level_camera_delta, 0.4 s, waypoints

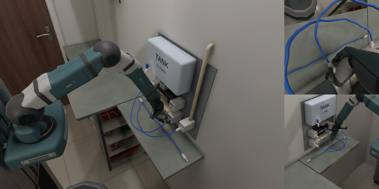R 146 831 706, 71 66 -25, -41 67 62, 2, tips 17 34 106, 19 57 108, 6 45 63. Camera 1775, 0 65 76, 100 0 0

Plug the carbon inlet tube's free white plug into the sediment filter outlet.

R499496505500499500498t501506498i502491494m500500500
